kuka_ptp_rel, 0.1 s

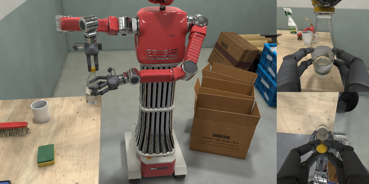R joints 134 82 -114 118 -77 102 30, 371 -425 215, 0 0 -100, -99 -11 0, 6, tips 20 -12 143, 18 9 143, -18 4 146, -18 -6 146. L joints 57 -16 -83 72 -119 17 -99, 373 -440 100, 5 -97 -22, -100 -6 0, 48, tips 19 32 146, 18 -32 146, -18 -33 146, -18 34 146. Torso joints 466. Camera 1549 -323 790, -84 10 -53, 11 99 1

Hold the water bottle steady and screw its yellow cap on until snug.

R: PTP_REL {A1 -0.08, A2 0.02, A3 0.09, A4 -0.05, A5 0.00, A6 0.03, A7 1.47}
R: GRIP(0.0)
L: GRIP(33.4)
